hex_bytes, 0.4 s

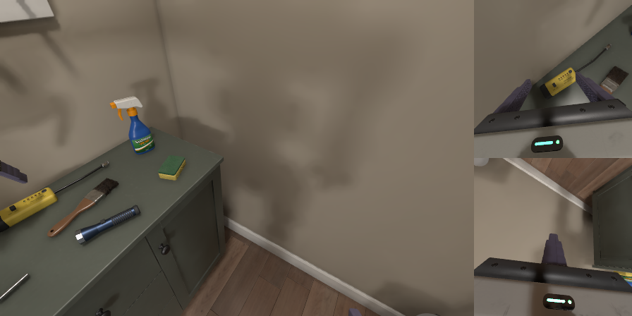R 275 608 147, 8 61 79, -100 0 10, 0. L -631 409 380, -30 82 48, 90 7 44, 116. Base. Head 6 40. Camera 1366, 0 64 76, 100 0 0

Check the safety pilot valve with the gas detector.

800800800800800800FF57897B87D65E2776AC1175800800800800800
